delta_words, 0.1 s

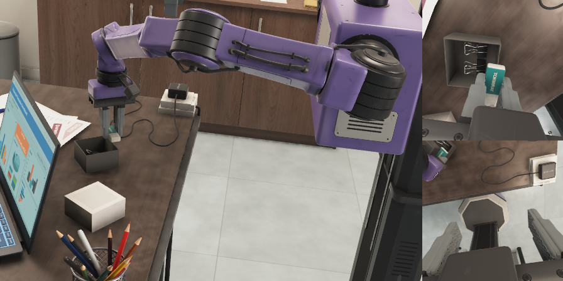R -50 386 1409, 0 100 0, 10 0 100, 94. L -170 652 1272, 1 100 0, 90 -1 44, 21. Camera 1484, 4 46 89, 100 -9 0

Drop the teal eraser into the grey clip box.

R right 0 L left 30 near 6 ccw 4 close 5
